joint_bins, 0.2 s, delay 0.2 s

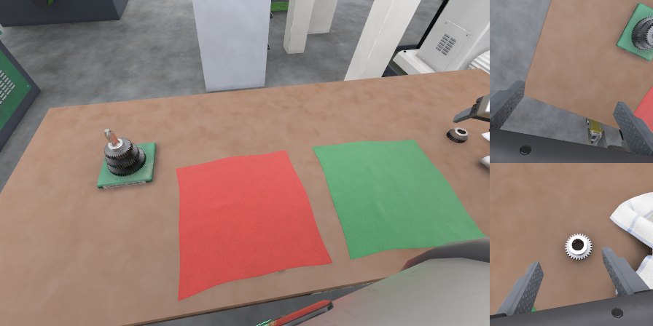R joints 87 102 -110 81 -108 34 -144, 332 -725 938, 44 -41 -80, -69 -72 0, 73. L joints -34 127 38 93 120 -87 24, 438 351 1152, 0 0 -100, 0 -100 0, 110. Torso joints 466. Base. Head -19 52. Camera 111 -24 1332, 58 -20 -79, -32 -95 0

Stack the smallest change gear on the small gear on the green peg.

128 128 128 128 128 128 128 170 128 128 128 128 128 128 128 255 128 128 128 128 128 128
